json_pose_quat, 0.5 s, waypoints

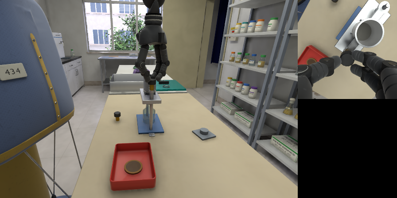R 508 190 243, 1 0 -100, 60 80 1, 19, tips 0 -24 176, 15 18 177, -15 17 177. Base. Camera 626 -398 368, -20 92 -34, 97 22 2
{"arm": {"position": [0.508, 0.190, 0.243], "rotation": [0.002, 0.313, 0.950, 0.002], "gripper": 0.019, "thumb": [0.000, -0.024, 0.176], "index": [0.015, 0.018, 0.177], "middle": [-0.015, 0.017, 0.177]}, "base": [0.000, 0.000, 0.000]}

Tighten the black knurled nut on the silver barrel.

{"arm": {"position": [0.508, 0.190, 0.249], "rotation": [0.002, -0.057, 0.998, 0.001], "gripper": 0.033, "thumb": [0.000, -0.028, 0.176], "index": [0.015, 0.027, 0.178], "middle": [-0.015, 0.027, 0.178]}, "base": [0.000, 0.000, -0.001]}
